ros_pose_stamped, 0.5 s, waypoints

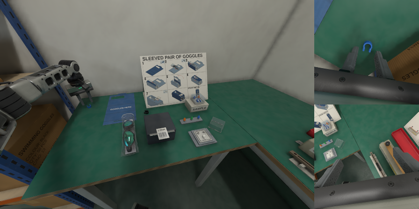R 342 -441 373, 66 11 -75, 19 -98 3, 110. L 503 561 42, 3 6 -100, -84 54 0, 36. Base. Head 15 38. Camera 123 22 413, 76 20 -61, 26 -97 0
right_pose: {position: {x: 0.3423, y: -0.4405, z: 0.3730}, orientation: {x: -0.930, y: -0.093, z: -0.355, w: 0.022}}
right_gripper: {position: 0.1100}
left_pose: {position: {x: 0.5035, y: 0.5606, z: 0.0415}, orientation: {x: -0.481, y: 0.876, z: 0.017, w: 0.029}}
left_gripper: {position: 0.0359}
base: {forward: 0.0000, left: 0.0000, turn_left: 0.000}
head: {pan: 0.262, tilt: 0.662}

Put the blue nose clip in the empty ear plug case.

left_pose: {position: {x: 0.5023, y: 0.5605, z: 0.0158}, orientation: {x: -0.484, y: 0.874, z: 0.017, w: 0.029}}
base: {forward: 0.0001, left: -0.0001, turn_left: 0.000}
